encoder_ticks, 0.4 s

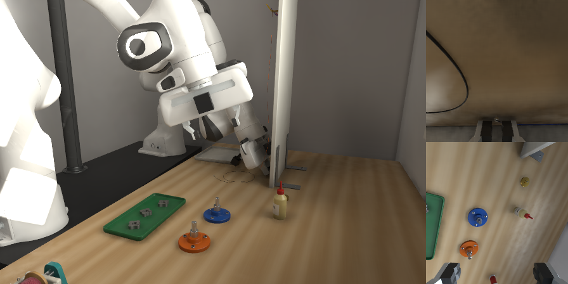R joints 20 -19 -2 158 -2 21 94, 478 -225 992, 31 10 -94, 91 25 33, 80. L joints 60 35 -32 138 -17 -15 47, 550 97 795, 47 -7 -88, 14 99 0, 10. Camera 688 -840 1118, -32 92 -24, 94 33 0
2273,1836,2023,3851,2031,2287,3112,80,2735,2450,1680,3616,1849,1875,2584,10

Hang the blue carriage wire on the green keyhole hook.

2273,1837,2023,3851,2031,2287,3113,80,2744,2453,1672,3618,1854,1871,2583,6
